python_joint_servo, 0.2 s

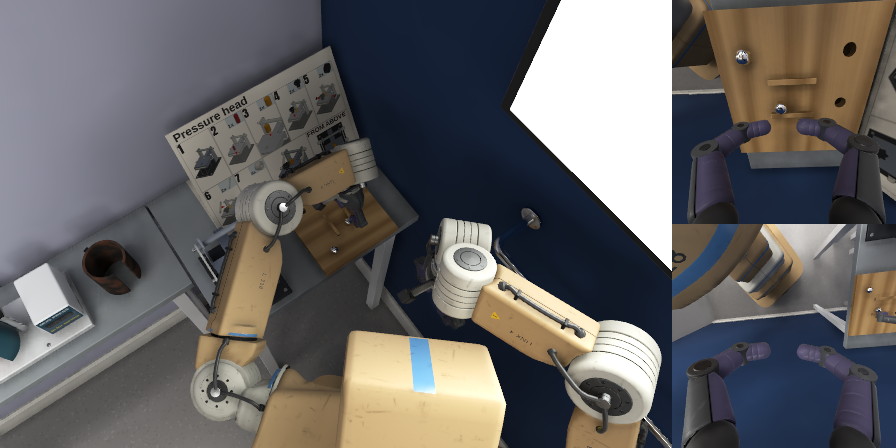R joints 154 -10 -106 83 -66 66 143, 282 1 1130, -4 0 -100, 71 71 -3, 28, tips 0 -23 130, 0 22 131. L joints 111 10 -129 62 -66 32 16, 506 228 887, 0 0 -100, 60 80 0, 27, tips 0 22 130, 0 -22 131. Torso joints 448. Base. Camera -39 74 2080, 39 13 -91, 31 -95 0
right.servo_j([2.692, -0.183, -1.859, 1.441, -1.157, 1.156, 2.502])
right.gripper.move(0.028)
right.move_thumb(0.000, -0.023, 0.130)
right.move_index(0.000, 0.022, 0.131)
left.servo_j([1.930, 0.174, -2.247, 1.084, -1.151, 0.560, 0.280])
left.gripper.move(0.027)
left.move_thumb(0.000, 0.022, 0.130)
left.move_index(0.000, -0.022, 0.131)
torso.move(0.448)
base.move(0.000, 0.000, 0.000)

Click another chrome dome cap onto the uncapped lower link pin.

left.servo_j([1.918, 0.176, -2.243, 1.089, -1.144, 0.547, 0.287])
left.gripper.move(0.026)
left.move_thumb(0.000, 0.021, 0.130)
left.move_index(0.000, -0.021, 0.131)
